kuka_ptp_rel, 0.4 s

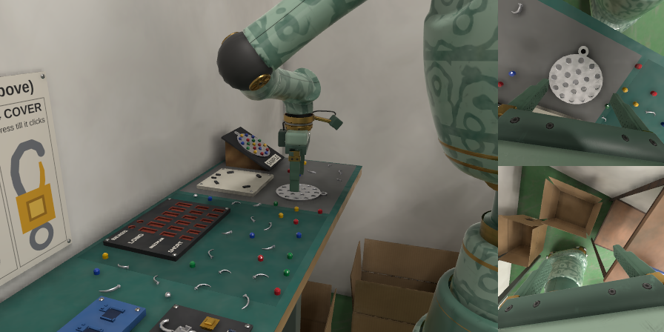R joints 32 -10 16 90 96 155 97, 479 -268 154, 0 0 -100, 0 -100 0, 110. L joints 16 55 -46 109 75 -93 -45, 326 317 45, 0 0 -100, -91 42 0, 110. Torso joints 420. Base. Camera -585 639 392, 93 -21 -31, -22 -97 -1

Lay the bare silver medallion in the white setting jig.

R: PTP_REL {A1 -0.03, A2 -0.01, A3 0.00, A4 0.06, A5 -0.05, A6 0.05, A7 -0.06}
L: PTP_REL {A1 0.83, A2 -3.16, A3 -0.88, A4 -3.97, A5 -1.82, A6 0.91, A7 -2.38}
